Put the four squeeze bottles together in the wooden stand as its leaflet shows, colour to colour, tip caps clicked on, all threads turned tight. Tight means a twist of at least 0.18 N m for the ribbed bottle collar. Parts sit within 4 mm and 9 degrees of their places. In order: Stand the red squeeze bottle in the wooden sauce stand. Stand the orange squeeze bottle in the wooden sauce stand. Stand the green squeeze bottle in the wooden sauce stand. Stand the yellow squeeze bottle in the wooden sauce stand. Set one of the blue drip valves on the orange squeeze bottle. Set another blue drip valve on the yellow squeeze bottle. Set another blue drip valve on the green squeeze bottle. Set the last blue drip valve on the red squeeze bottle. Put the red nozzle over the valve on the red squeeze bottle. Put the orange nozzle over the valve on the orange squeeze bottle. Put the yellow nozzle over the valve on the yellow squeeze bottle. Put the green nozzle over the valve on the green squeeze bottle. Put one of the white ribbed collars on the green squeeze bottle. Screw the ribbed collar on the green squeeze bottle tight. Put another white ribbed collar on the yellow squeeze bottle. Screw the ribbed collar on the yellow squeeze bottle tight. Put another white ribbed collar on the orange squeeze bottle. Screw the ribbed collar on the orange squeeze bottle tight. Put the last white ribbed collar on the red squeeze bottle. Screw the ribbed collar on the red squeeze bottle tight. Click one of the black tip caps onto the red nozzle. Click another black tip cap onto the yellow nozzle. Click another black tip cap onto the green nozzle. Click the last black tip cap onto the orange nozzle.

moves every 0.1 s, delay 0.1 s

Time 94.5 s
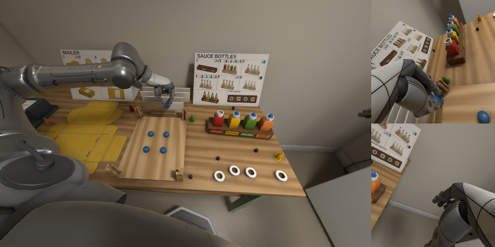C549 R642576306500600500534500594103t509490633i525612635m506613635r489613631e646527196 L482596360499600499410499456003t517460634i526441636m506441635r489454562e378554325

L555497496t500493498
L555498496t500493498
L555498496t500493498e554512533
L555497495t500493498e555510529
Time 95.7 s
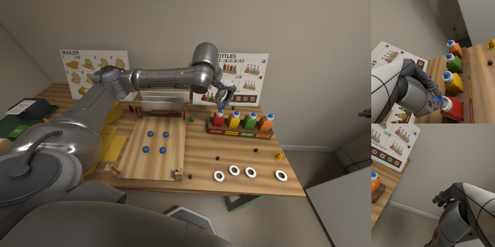C549 R641575305500600500534500594103t509490633i525612635m506613635r489613631e645527196 L540597356499600500410499456003t517460634i526441636m506441635r489454562e430567351

Lt499495499
Lt499495499m500502499r500501502
Lt500494498
Lt500494498
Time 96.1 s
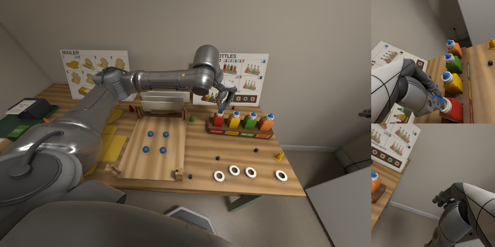C549 R641575305500600500534500594103t509490633i525612635m506613635r489613631e645527196 L540597356500600500410500456003t517461635i526441636m507441636r489455564e431567351

L498499500t500494498
Lt500494498
Lt500494498
Lt500494498
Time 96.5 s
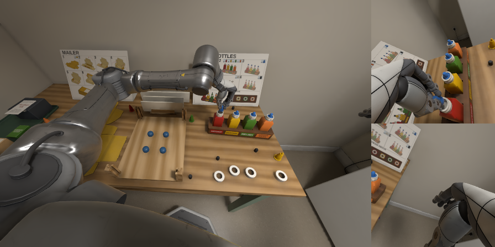C549 R641575305500600500534500594103t509490633i525612635m506613635r489613631e645527196 L540597356500600500410500456003t517460634i526441636m507441636r489455564e430567351

Lt500494498
Lt500494499
L498501499t500494499
L497504498t500494498
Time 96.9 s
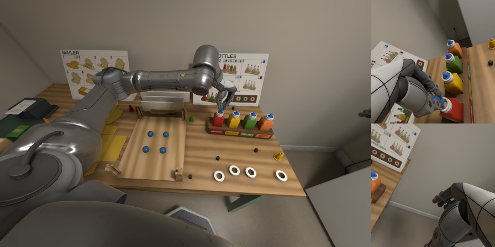C549 R641575305500600500534500594103t509490633i525612635m506613635r489613631e645527196 L540597356500600500410500456003t517460635i526441636m507441636r489455564e430567351

L497507498t500494498
L498508499t500494498
L498508499t500495498
L498508499t500495498
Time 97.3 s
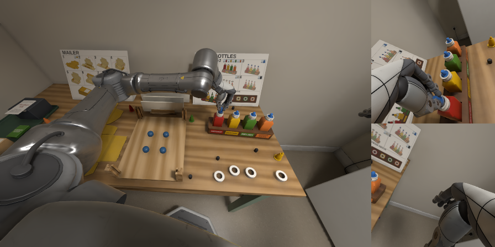C549 R641575305500600500534500594103t509490633i525612635m506613635r489613631e645527196 L539600356500600500410500456003t517460634i526441636m507441636r489455564e430569350

L499506499t500494498
Lt500494499
Lt500494499
Lt500494499
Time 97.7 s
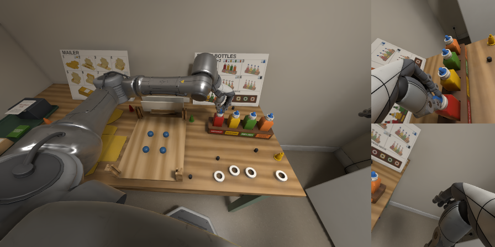C549 R641575306500600500534500594103t509490633i525612635m506613635r489613631e645527196 L540602356500600500410500456003t517460634i526441636m507441635r489455564e429570350

Lt500494498
Lt500497499i499502499m500501499
L498498500t500500499i500501500m500501500
Lt500501500i500499500m500499500
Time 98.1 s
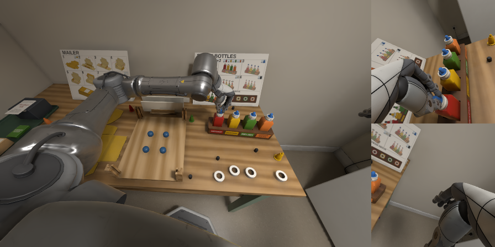C549 R641575306500600500534500594103t509490633i525612635m506613635r489613631e645527196 L539602356500600500410500456004t517461635i526441636m507441635r489455564e429570350

Li500499500
L499499499t500501500i500498500m500498500
Lt500501500m500498500
Lt499504500i500495500m500494500
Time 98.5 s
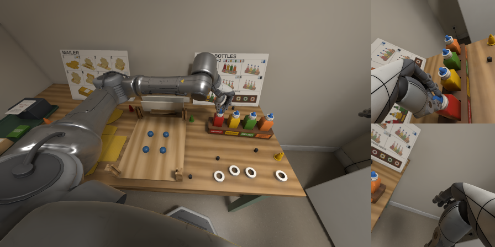C549 R641575306500600500534500594103t509490633i525612635m506613635r489613631e645527196 L539602356500600500410500456007t516463634i526439636m507439636r489455564e429570350

Lt499507500i499491500m500492500r500501503
Lt498509500i499489500m500490500r500501505
Lt498510500i500489500m500489500r500501505
Lt498510500i500490500m500490500r500500504
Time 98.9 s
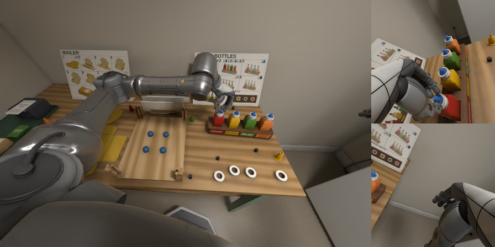C549 R641575306500600500534500594103t509490633i525612635m506613635r489613631e645527196 L539602356500600500410500456028t515472635i525427636m507428636r489457569e429570350

Lt499506500
Lt500502500
L498491499
L498478499
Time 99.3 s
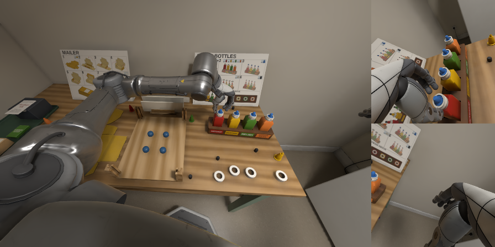C549 R641575305500600500534500594103t509490633i525612635m506613635r489613631e645527196 L539601356500600500410500456040t514477634i526421636m507421636r489456571e429570350

L493471501
L484472504
L471481508500499500500
L458493511
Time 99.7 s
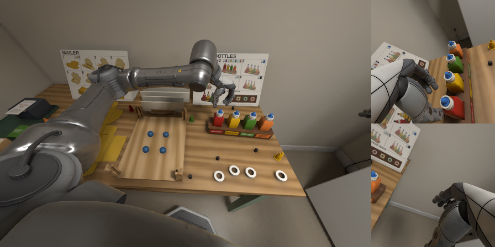C549 R641575305500600500534500594103t509490633i525612635m506613635r489613631e645527196 L535591357500600500410500456040t514477634i526421636m507421636r489456571e424563350

L450502513500498500500
L447504515
L446504515500498500500
L446505515499498500500
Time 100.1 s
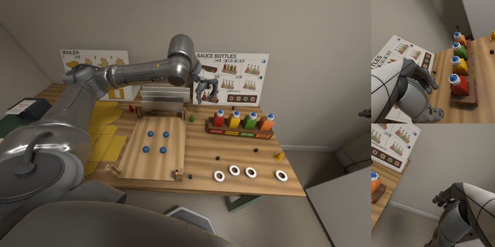C549 R641575306500600500534500594103t509490633i525612635m506613635r489613631e646527195 L515591363500600500411500454040t514477634i526421636m507421636r489456571e404562343

L447505515499498501500
L446504515500498501500e457486473
L446504515500498500500
L446505515500497500500
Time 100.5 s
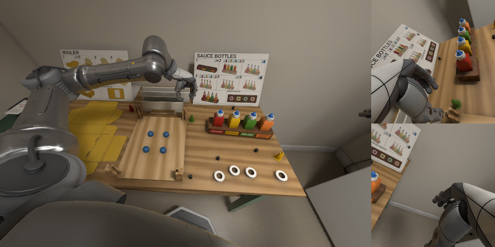C549 R642575306500600500534500594103t509490633i525612635m506613635r489613631e646527196 L491594370500600500413500451040t514477634i526421636m507421636r489456571e385557331

L447505515
L447504515500498501500
L447504515500498500500
L446505514500497500500
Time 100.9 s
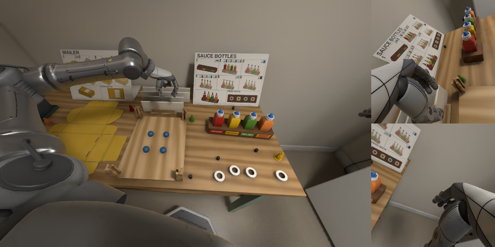C549 R642575306500600500534500594103t509490633i525612635m506613635r489613631e646527196 L469596377500600500414500448040t514477634i526421636m507421636r489456571e372550318

L447505514500497500500
L447505515500497501500
L447505515
L447504515500498500500
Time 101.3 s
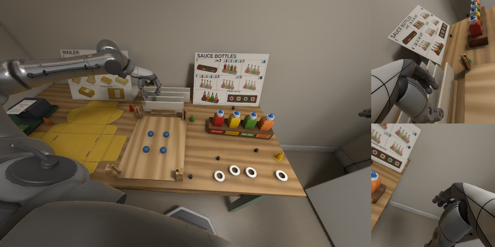C549 R642575306500600500534500594103t509490633i525612635m506613635r489613631e646527196 L450598383500600500416500445040t514477634i526421636m507421636r489456571e364543308

L447506514500498500500
L447509514500498501500
L450515513500498501500
L455523513500498501500
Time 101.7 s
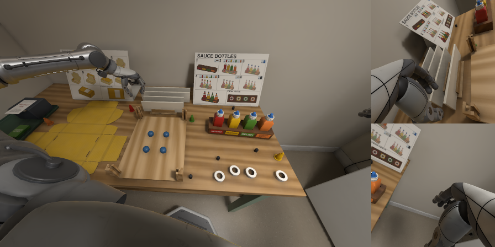C549 R642575306500600500534500594103t509490633i525612635m506613635r489613631e646527196 L425603390500600500418500443040t514477634i526421636m507421636r489456571e362539302

L465531509e500506502
L477535505500499500500e500510503
L488531503
L495525500500499501500
